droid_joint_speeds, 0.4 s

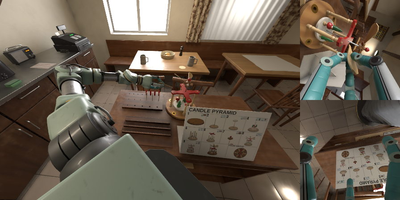R joints 105 45 -75 116 -120 137 114, 402 -204 391, 0 0 -100, 0 100 0, 142, tips 0 -82 147, 71 41 147, -71 41 147. L joints 16 88 -36 103 -19 20 -44, 523 426 255, 79 -51 -35, 60 53 60, 0, tips 0 10 146, 6 -5 146, -6 -5 145. Torso joints 449. Base. Head 48 44. Camera 80 62 668, 48 53 -70, 74 -67 0

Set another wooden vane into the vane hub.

[0.00, 0.00, 0.00, 0.00, 0.00, 0.00, 0.00, 0.00, 0.000, 0.000, 0.000, 0.000, 0.000, 0.000, 0.000, 0.000, 0.000, 0.16, -0.26, 0.07, 0.09, -0.15, -0.19, -0.28, 1.00, 0.000, 0.000, 0.000, 0.000, 0.000, 0.000, 0.000, 0.000, 0.000, 0.000, 0.000, 0.000, 0.000, 0.00, 0.00]
